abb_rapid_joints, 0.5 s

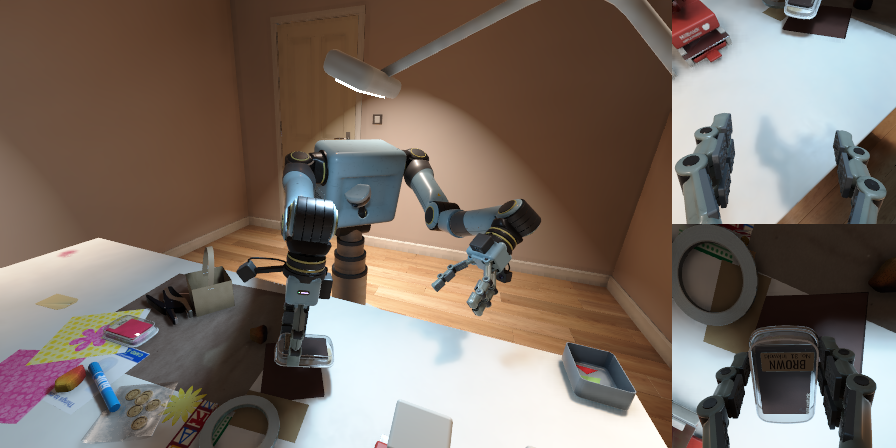R joints 79 14 47 -5 -112 -91, 689 -424 72, 3 -18 -98, -97 24 -7, 59. L joints 74 -16 49 40 -89 -68, 704 -91 105, 13 -78 -62, -99 -7 -11, 84. Torso joints 228. Camera 1111 -517 448, -88 35 -33, 37 93 1
T_ROB_R: MoveAbsJ [79.4,14.2,47.4,-4.7,-112.4,-91.0], vmax, fine, tool0;
T_ROB_R: g_MoveTo 59.3;
T_ROB_L: MoveAbsJ [73.7,-15.6,48.9,40.0,-89.2,-68.5], vmax, fine, tool0;
T_ROB_L: g_MoveTo 84.0;
Set_torso [227.6];

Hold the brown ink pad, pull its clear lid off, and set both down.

T_ROB_R: MoveAbsJ [78.7,-2.2,50.5,-18.7,-112.5,-92.1], vmax, fine, tool0;
T_ROB_R: g_MoveTo 54.6;
T_ROB_L: MoveAbsJ [76.4,-15.9,44.7,39.4,-88.6,-69.3], vmax, fine, tool0;
